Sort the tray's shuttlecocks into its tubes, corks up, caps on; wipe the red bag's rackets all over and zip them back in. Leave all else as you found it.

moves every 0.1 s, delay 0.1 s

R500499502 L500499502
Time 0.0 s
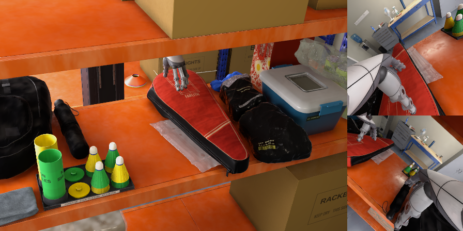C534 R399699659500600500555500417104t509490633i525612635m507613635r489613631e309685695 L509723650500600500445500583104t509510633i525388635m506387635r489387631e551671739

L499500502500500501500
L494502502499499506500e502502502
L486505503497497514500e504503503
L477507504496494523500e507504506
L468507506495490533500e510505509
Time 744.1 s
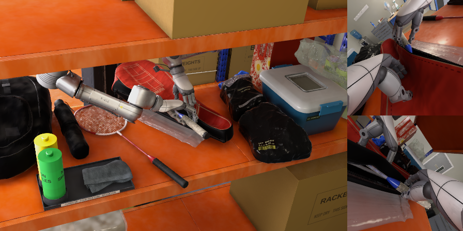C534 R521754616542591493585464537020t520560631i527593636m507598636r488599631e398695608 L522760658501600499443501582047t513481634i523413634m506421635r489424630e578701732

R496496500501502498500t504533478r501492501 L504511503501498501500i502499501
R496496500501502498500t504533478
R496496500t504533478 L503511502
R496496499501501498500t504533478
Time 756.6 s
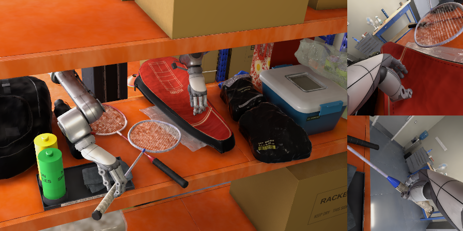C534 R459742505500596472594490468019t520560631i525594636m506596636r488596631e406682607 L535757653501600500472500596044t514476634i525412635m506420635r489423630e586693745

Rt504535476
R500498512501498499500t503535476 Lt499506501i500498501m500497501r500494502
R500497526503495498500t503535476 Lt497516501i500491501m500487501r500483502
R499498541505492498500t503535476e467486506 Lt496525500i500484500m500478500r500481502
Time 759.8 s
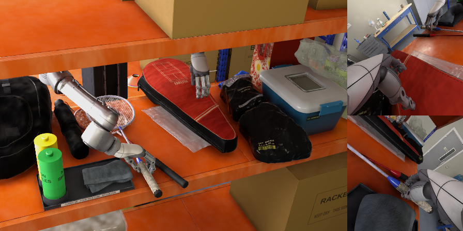C534 R480763550520598495592483536019t520560631i526594636m506596636r488596631e399691607 L535733653500600501472500596092t510503634i525395636m507394636r489394631e586674746

Rt502535476
Rt502535476
Rt502535476
Rt501535476
R499497502t501535476
Rt501535476
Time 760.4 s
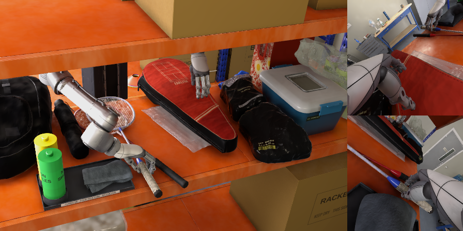C534 R480763550521598495592483536019t520560631i526594636m506596636r488596631e399691607 L535733653500600500472500596092t510503634i525395636m507394636r489394631e586674746

Rt501535476
Rt501535476
Rt501535476
Rt499519490i500498501m500507500r500507500
Rt496478505i499505501m500519499r500514499
Rt497484503i498505500m500519498r501517497
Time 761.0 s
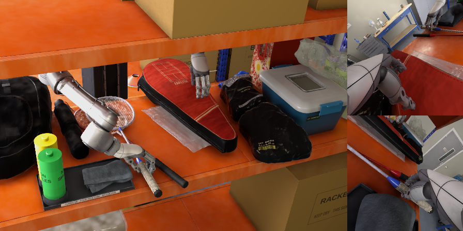C534 R480763550521598495592483536020t520560631i526595636m506598636r488598631e398691608 L535733653500600500472500596092t510503634i525395636m507394636r489394631e586674746

Rt498487502i497505500m500516498r501514498
Rt497484501i499508499m501500500r501503500
Rt497484501i501507499m500494501r500496502
Rt498487501i502505499m500492501r500494502
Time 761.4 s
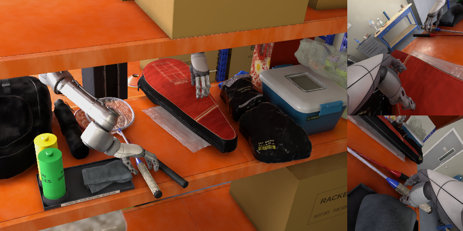C534 R480763550521598495592483536050t518544634i523604636m506618634r489616629e399691608 L535733653500600500472500596092t510503634i525395636m507394636r489394631e586674746

Rt499494500m500495501r500496501
Rt499494499
Rt499491499
Rt499491499
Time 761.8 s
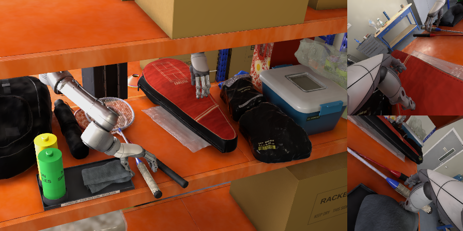C534 R480763550521598495592483536061t515532634i525609635m506609636r489609631e399691607 L535733653500600500472500596092t510503634i525395636m507394636r489394631e586674746

Rt499494499
Rt500497499
R498498501t497484501i500491500m500490499r500490500
R500488502t494466501i500490500m500490500
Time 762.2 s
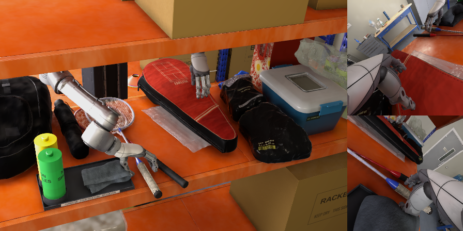C534 R480763550520598495592483536063t515530632i525609635m506609636r489609631e399691607 L536733653500600500472500596092t510503634i525395636m507394636r489394631e586674746

R502475503t494461500
R501463502500502500500t494463497e497482501
R500456502500505500500e492475503
R496464502501510500500t501505501
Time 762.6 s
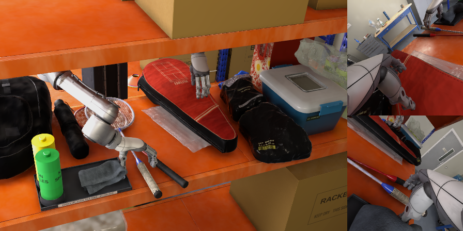C534 R481754551520598495592483535089t509494633i525599635m506599636r489599631e397686608 L535733653500600501472499596092t510503634i525395636m507394636r489394631e586674746

R491479501501515500500t502514503
R487490499502517500500t502514503
R486493498502518500500t501507501
R486495498502518500500
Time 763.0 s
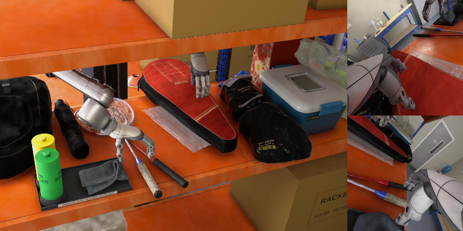C534 R477744550519598493597482516082t510500634i525599635m506599636r489599631e388678611 L535733653500600500472500596092t510503634i525395636m507394636r489394631e586674746

R486494498501518501500
R487494498501518501500
R487494499501519500500
R486495499502518500500e490484507
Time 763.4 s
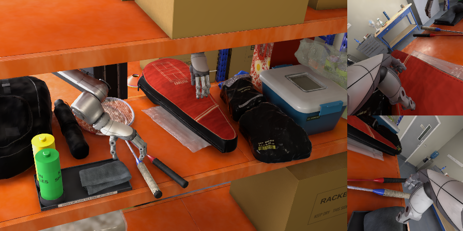C534 R471742549516598491598483489080t511503634i525599635m506599636r489599631e380672614 L535733653500600501472499596092t510503634i525395636m507394636r489394631e586674746

R486494498502518500500
R486494498502518500500
R486495499502518501500
R487495499502518501500
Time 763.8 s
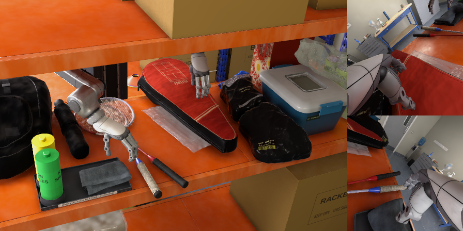C534 R465741548513599490591484463080t511503634i525599635m506599636r489599631e375665618 L535733653500600501472499596092t510503634i525395636m507394636r489394631e586674746

R487494498501519500500
R487494498501519500500
R486494498502518500500
R487495498502518500500
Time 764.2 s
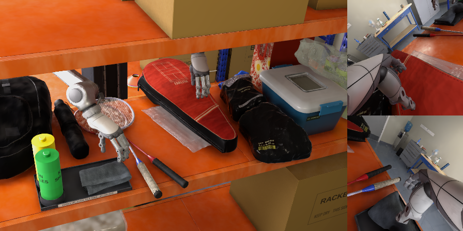C534 R459739546509599489578486439080t511503634i525599635m506599636r489599631e370664621 L535733653500600501472499596092t510503634i525395636m507394636r489394631e586674746

R487495498501518500500
R487494498501518500500
R486495497501518500500
R489505498502515500500
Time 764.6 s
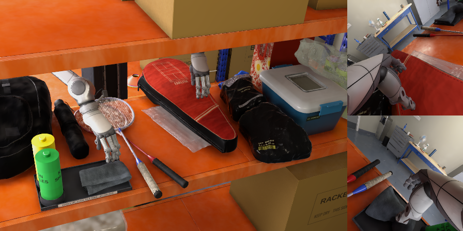C534 R453737545507599490560488421080t511503634i525599635m506599636r489599631e367664623 L535733653500600501472500596092t510503634i525395636m507394636r489394631e586674746

R492518500501512501500
R495524500501507501500 L500499501
R498523501
R500515502
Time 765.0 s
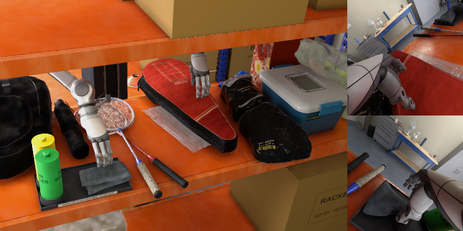C534 R450743544504599491545490411080t511503634i525599635m506599636r489599631e367666622 L536733653500600501472500596092t510503634i525395636m507394636r489394631e586674746

hold
hold
hold
R499505500
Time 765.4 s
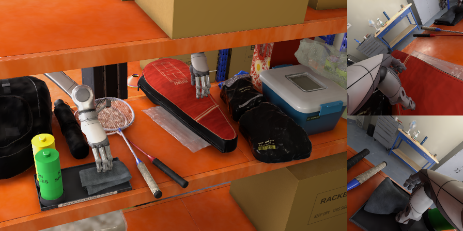C534 R450747544504600491544490411080t511503634i525599635m506599636r489599631e368668621 L535733653500600500472500596092t510503634i525395636m507394636r489394631e586674746

R499513499e508504495
R499518499
R500517499
R499518500
